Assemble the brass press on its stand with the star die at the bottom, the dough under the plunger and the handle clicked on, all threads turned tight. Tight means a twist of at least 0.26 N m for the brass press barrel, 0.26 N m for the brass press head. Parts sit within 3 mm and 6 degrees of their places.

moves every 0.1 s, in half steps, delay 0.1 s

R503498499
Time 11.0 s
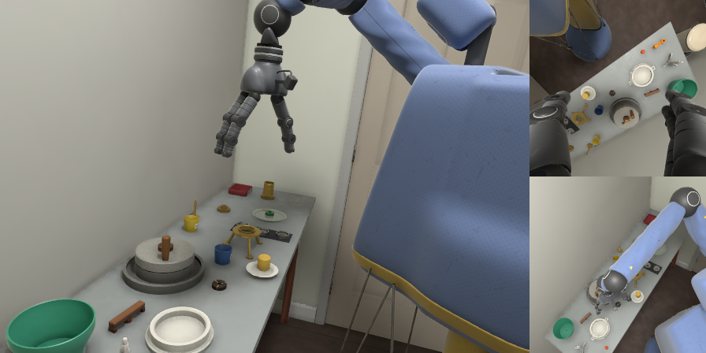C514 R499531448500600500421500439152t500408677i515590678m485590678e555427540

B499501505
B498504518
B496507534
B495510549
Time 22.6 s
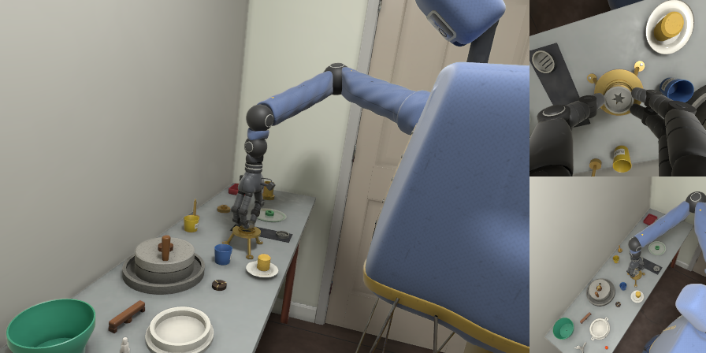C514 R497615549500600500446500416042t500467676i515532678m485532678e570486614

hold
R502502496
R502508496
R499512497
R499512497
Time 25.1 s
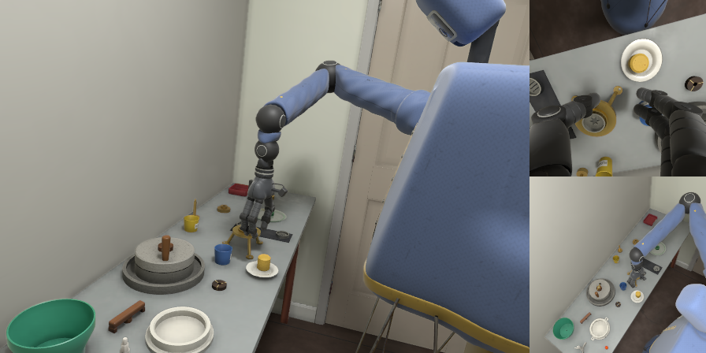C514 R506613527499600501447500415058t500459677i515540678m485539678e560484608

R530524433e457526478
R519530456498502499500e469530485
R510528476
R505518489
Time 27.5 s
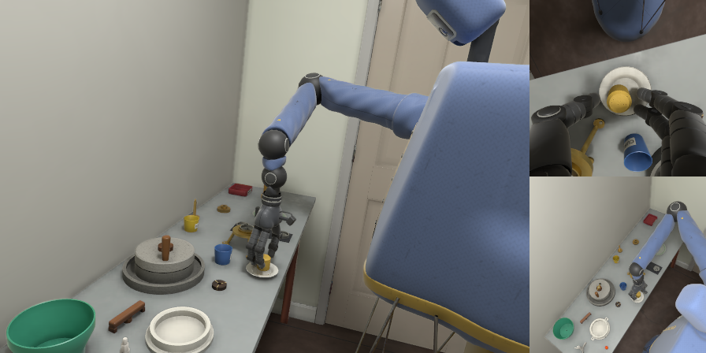C514 R513631512500600500447500415058t500459677i515540678m485539678e547498603

hold
R501498498
hold
Rt500505500i500496500m500496500
Ri500495500m500495500
Rt500505500
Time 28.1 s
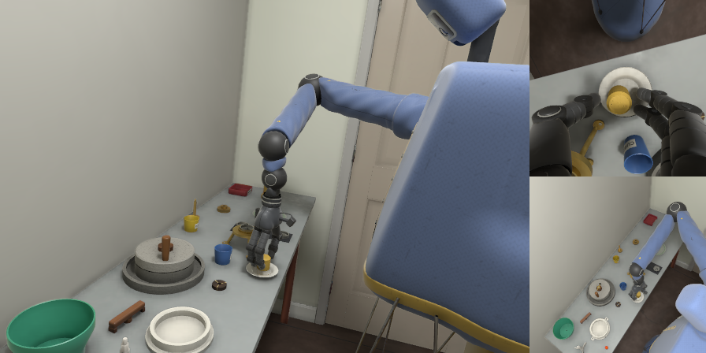C514 R513631512500600500447500415053t500462677i515538678m485537678e547499603

Rt500506500i500495500m500495500
Rt500506500i500495500m500495500
Rt500506500m500495500
Rt500506500i500496500m500495500
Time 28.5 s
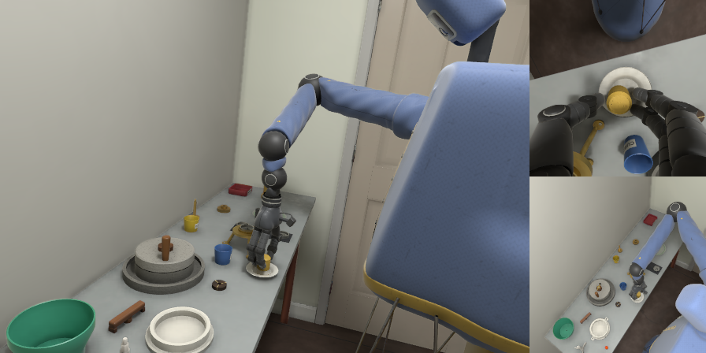C514 R513631512500600500447500415042t500468677i515533678m485532678e547499603

Rt500506500i500496500m500495500
Rt500506500i500496500m500495500
Rt500501500i500496500m500501500
Ri500496500m500500499
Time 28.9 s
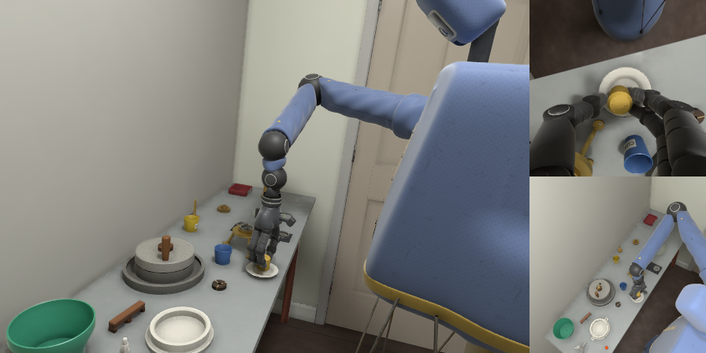C514 R513631512500600500447500415033t500473677i515529678m485529678e547499603

Rt500504499i500499500m500497499
R501496498t500506498
R501490498
R501480498t500504499
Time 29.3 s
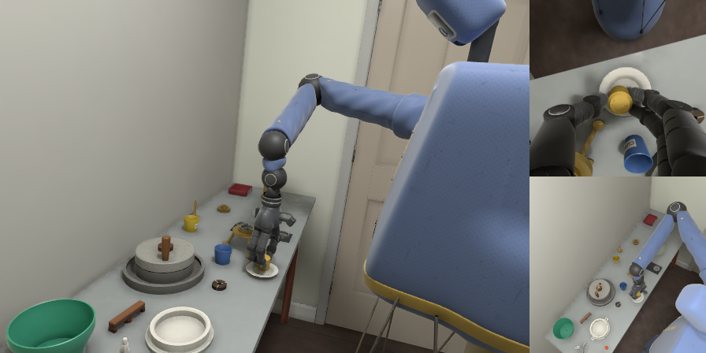C514 R513631512500600500447500415032t500474677i515529678m485529678e547499603

R498464499i500498499e509470499
R497448503m500496499
R491432516
R487426531
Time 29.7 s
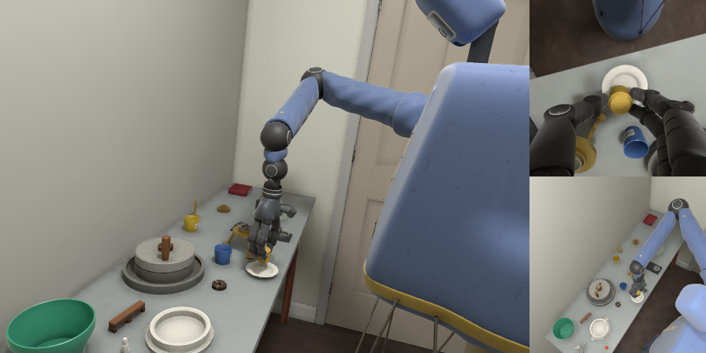C514 R512620514500600500447500415031t500474677i515529678m485528678e550490604

R479432550
R470446566e560458527
R465462579e558474527
R460476585e557492530
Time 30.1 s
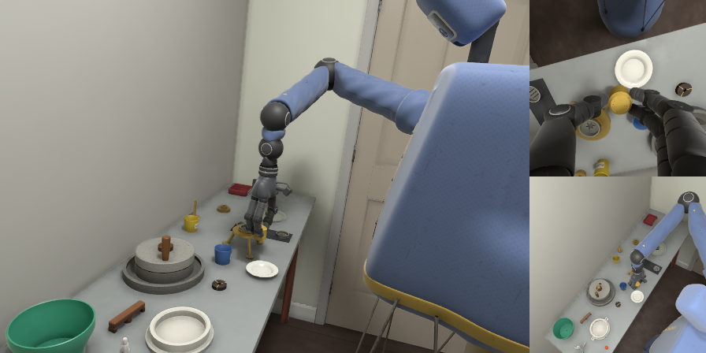C514 R507609528500600499447499415031t500475677i515528678m485528678e562481609

R460486585e549502527
R464492580e541500521
R472496566
R479502550
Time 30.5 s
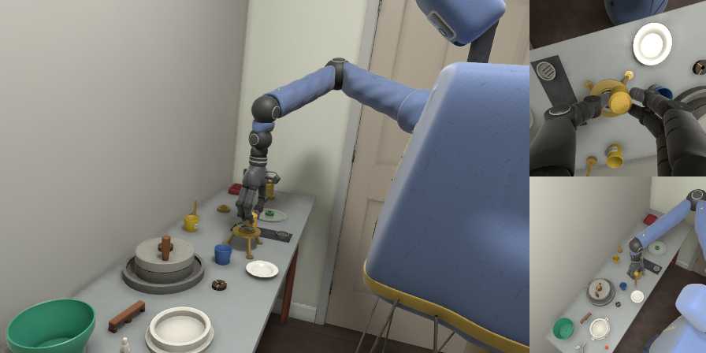C514 R499607545500600499447499415031t500475677i515528678m485528678e571481614

R487508527
R494510510
R497506501
hold
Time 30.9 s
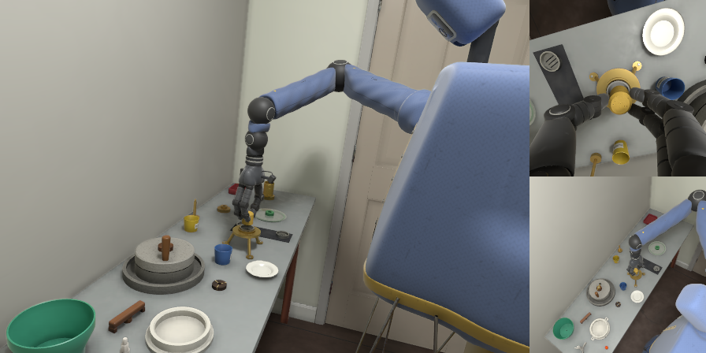C514 R497609549500600499447500415031t500475677i515528678m485528678e572482615

R502498496502500501500
hold
hold
R503502499
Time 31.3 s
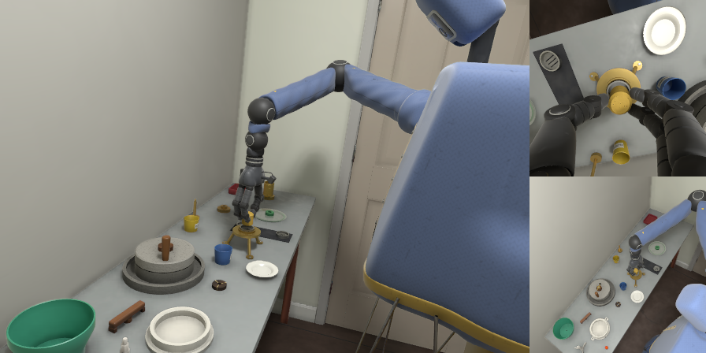C514 R497610549500600500447500415031t500475677i515528678m485528678e572482614

R503510499
R503514497
R502514496
R501512498
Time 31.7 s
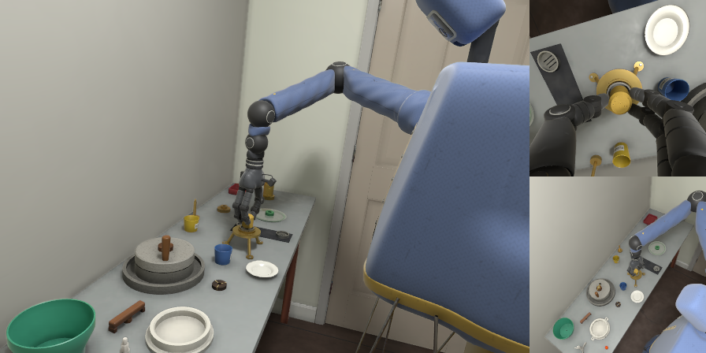C514 R497613549500600500447500415031t500475677i515528678m485528678e571485615

R501510498
hold
hold
hold
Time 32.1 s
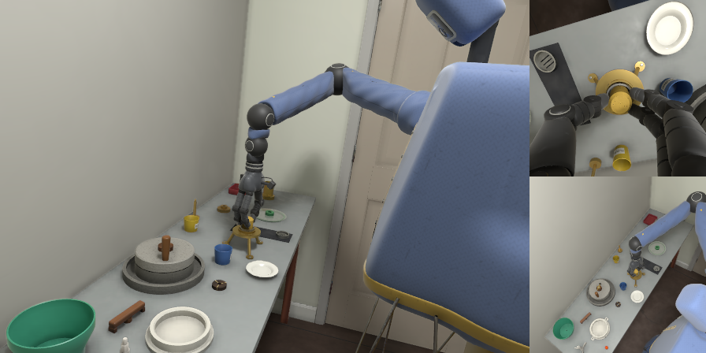C514 R497614549500600500447500415031t500475677i515528678m485528678e571486615

Rt500501500i500499500m500499500
Rt500499500i500499500m500499500
R502498496500498500500t500498500i500502500m500502500
Rt500497500i500503500m500503500
R501498498500498500500t500496500i500505500m500505500
R499496497t500490500i500508500m500508500
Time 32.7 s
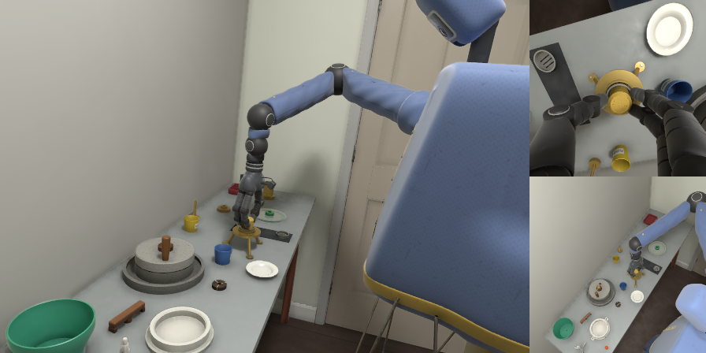C514 R498614549500600500447500415034t500473677i515530678m485529678e571486615

R499488497t500484500i500514500m500514500
R501478498i500510500m500510500e505482498
R503458503i500506500e515474500
R502442512e526470505
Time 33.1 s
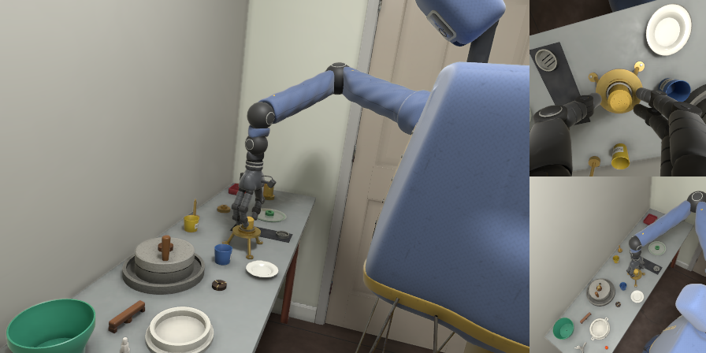C514 R498612550500600500448500415062t500457677i515542678m485541678e572482615

R504434532500496500500
R508438553500490500500
R513452577500482500500
R513468592501472498500e567488522
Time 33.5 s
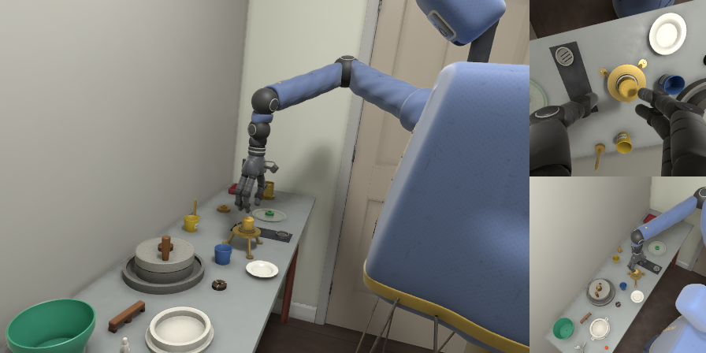C514 R498600556500600500451500413064t500456677i515542678m485542678e580477617

R516486602501462498500e563494520
R515498604502456501500e561502519
R517504605502452501500e556506517
R515506604502450501500e548508514
